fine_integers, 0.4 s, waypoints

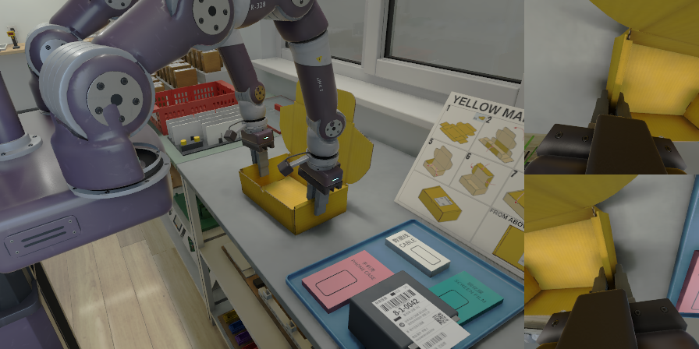R 473 -101 832, 1 12 -99, -1 -99 -12, 16. L 474 136 831, 1 -12 -99, -1 -99 12, 15. Base. Camera -6 -657 1323, 46 75 -48, 84 -55 -6
47347,-10118,83226,-30182,108,-72,1593,47358,13604,83062,30240,-216,126,1526,0,0,0

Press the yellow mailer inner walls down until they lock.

47144,-10297,82336,-30182,85,-1,1205,47441,13652,82372,30175,-208,64,1135,1,2,-4
